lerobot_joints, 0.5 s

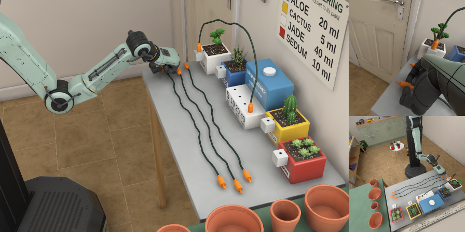R joints -17 17 107 26 -89 5, 574 290 10, -19 36 -91, 88 48 0, 1, tips 22 40 128, 25 69 130, 8 53 80, -13 49 72. Torso joints 531. Camera 792 -1160 907, -10 79 -61, 99 9 -5
{"j1.pos": -16.9, "j2.pos": 17.3, "j3.pos": 107.4, "j4.pos": 26.2, "j5.pos": -89.1, "j6.pos": 4.5, "grip.pos": 1, "thumb_x.pos": 22.5, "thumb_y.pos": 40.3, "thumb_z.pos": 127.9, "index_x.pos": 24.6, "index_y.pos": 69.1, "index_z.pos": 130.4, "middle_x.pos": 8.2, "middle_y.pos": 52.5, "middle_z.pos": 80.2, "ring_x.pos": -13.4, "ring_y.pos": 48.5, "ring_z.pos": 71.8, "t1.pos": 531.5}

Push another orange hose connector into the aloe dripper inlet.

{"j1.pos": -16.9, "j2.pos": 18.1, "j3.pos": 108.3, "j4.pos": 26.2, "j5.pos": -90.6, "j6.pos": 5.3, "grip.pos": 0, "thumb_x.pos": 23.5, "thumb_y.pos": 45.4, "thumb_z.pos": 126.6, "index_x.pos": 25.5, "index_y.pos": 63.9, "index_z.pos": 128.1, "middle_x.pos": 8.2, "middle_y.pos": 53.6, "middle_z.pos": 75.9, "ring_x.pos": -13.4, "ring_y.pos": 51.2, "ring_z.pos": 67.5, "t1.pos": 531.5}
